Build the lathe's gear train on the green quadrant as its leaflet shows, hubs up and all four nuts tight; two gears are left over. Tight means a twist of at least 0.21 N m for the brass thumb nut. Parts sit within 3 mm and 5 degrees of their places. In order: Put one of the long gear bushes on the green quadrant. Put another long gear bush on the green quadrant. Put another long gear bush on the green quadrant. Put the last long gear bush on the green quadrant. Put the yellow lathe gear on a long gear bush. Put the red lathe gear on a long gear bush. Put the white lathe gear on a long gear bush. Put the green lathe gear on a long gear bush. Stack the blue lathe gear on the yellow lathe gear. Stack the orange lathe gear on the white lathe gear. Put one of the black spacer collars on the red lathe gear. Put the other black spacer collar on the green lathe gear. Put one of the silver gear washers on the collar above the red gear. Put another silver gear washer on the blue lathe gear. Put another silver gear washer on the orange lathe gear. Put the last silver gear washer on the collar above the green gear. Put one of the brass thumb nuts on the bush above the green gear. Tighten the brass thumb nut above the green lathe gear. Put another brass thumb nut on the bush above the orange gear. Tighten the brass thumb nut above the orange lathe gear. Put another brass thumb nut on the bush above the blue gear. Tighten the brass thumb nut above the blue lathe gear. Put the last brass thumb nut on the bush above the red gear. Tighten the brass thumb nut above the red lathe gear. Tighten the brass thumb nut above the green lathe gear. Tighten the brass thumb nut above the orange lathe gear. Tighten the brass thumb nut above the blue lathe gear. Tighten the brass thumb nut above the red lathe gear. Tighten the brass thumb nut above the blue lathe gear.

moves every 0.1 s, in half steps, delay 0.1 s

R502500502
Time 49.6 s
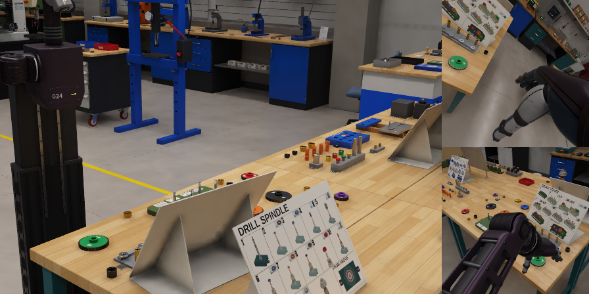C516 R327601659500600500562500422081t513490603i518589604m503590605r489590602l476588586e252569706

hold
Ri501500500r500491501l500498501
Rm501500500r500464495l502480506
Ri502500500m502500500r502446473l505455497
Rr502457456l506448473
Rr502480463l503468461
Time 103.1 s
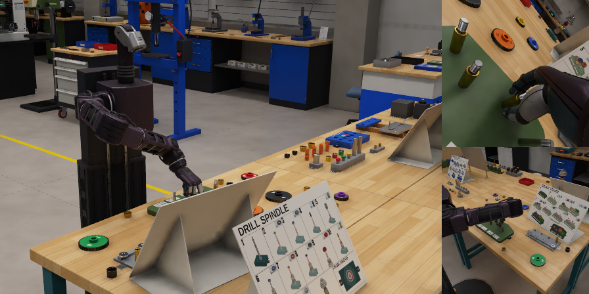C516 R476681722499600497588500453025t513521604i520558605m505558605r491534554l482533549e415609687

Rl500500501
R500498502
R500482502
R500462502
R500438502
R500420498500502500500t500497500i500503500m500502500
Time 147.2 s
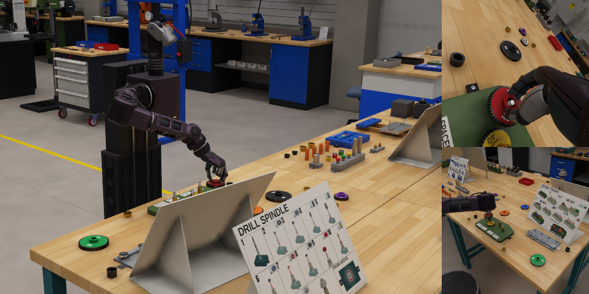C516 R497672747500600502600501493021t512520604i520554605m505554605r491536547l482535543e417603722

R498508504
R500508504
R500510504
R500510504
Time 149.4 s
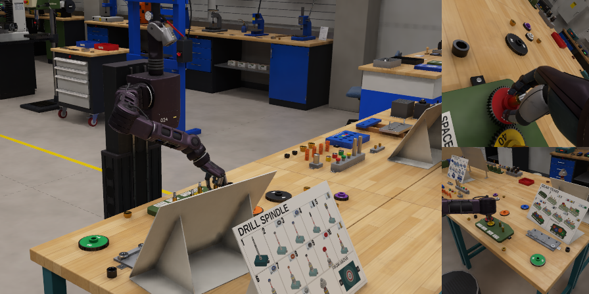C516 R497682748500600502600500493026t512518604i520556605m505556606r491536547l482535543e418609722

Rt501499500i500505500m500505500r500499503l500498504
R502496502t501501500i500501500r500499505l500499502
R500482502r500500503l500500502
R500464502t500501500m500499500l500501503e494472500
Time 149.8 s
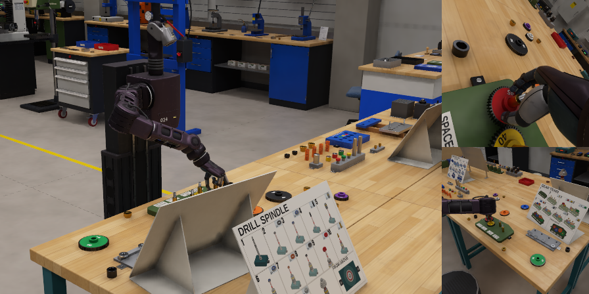C516 R497681748500600502600501493037t512514604i520564606m505564606r491535551l482533546e418609722

R500446502r500500502e490458500
R504430504t500497500i500503500m500503500l500500501
R512420511l501500501
R527422517
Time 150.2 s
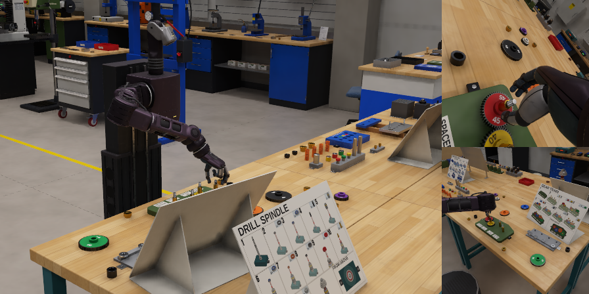C516 R497671748500600502600500493036t513515604i520564606m505564606r491535554l481534549e417602722

R554450533498500500500r500499501
R574482542l500499501
R576502542498500500500e583494520
R562508535
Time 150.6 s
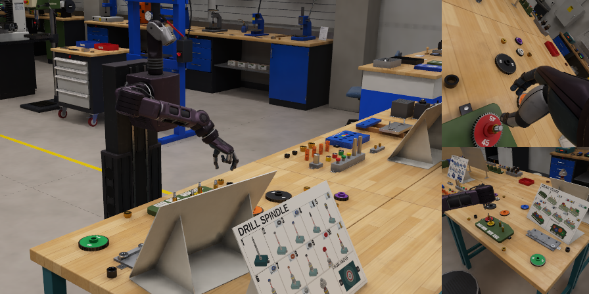C516 R506661753500600501600500493042t513512604i520566606m505567606r491534555l482534549e427596724

R545508528498500498500
R529506519
R513502511
hold
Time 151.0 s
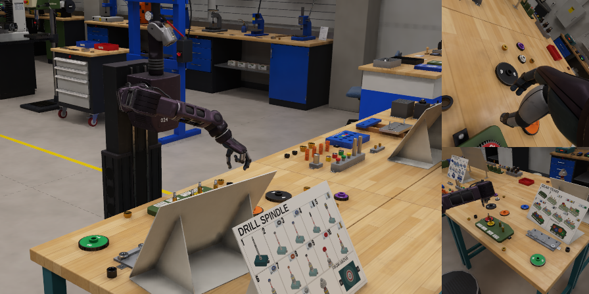C516 R517662758500600500600500493042t513512604i520566606m505567606r491534555l482533550e438596728

hold
hold
hold
R500500502 B502500500
B510500500
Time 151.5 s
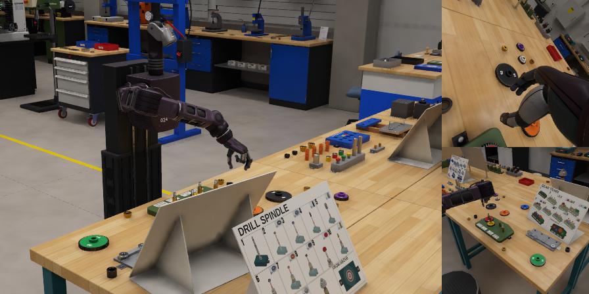C516 R517662759500600500600500493042t513512604i520566606m505567606r491534555l482533550e439596728

B523500500
B537500500
B548500500
B556501500
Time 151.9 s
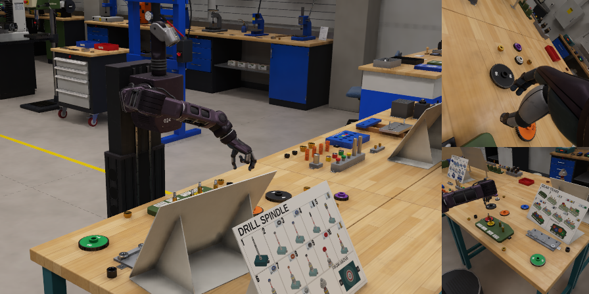C516 R523662754501600500600499493042t513512604i520566606m505567606r491534555l482533550e445596722

B559501500
B558500500
B552500500
B543500500
